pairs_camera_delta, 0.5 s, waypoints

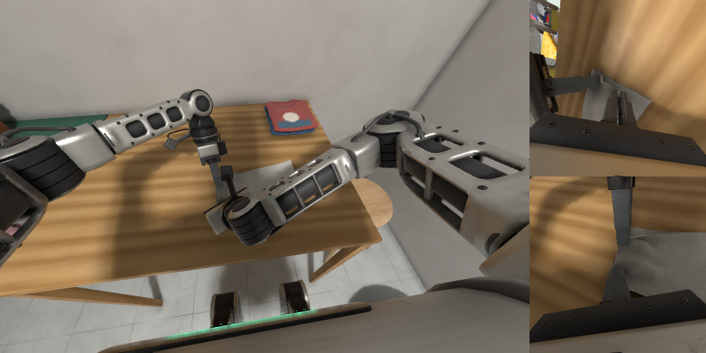R -114 72 482, -44 -1 90, 79 -48 38, 0. L -135 14 512, 14 89 43, -29 -38 88, 4. Base. Head -8 52. Camera 446, 0 -62 -79

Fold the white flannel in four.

R: position x=+0 y=+2 z=+2 rotation rx=-0.2 ry=+0.1 rz=-0.1 grip=+1 | L: position x=-4 y=-9 z=+9 rotation rx=+2.1 ry=-0.6 rz=+0.5 grip=-1 | base forward=+0 left=+0 turn_left=+0.0
